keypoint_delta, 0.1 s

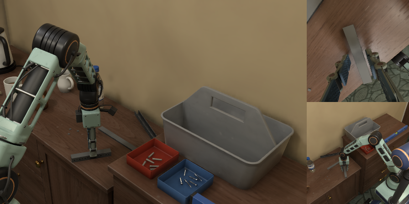R -198 876 1149, 0 100 1, 26 1 -97, 38. Camera 922, 2 50 86, 100 -4 0

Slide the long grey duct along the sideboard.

R518480516508500500490499496
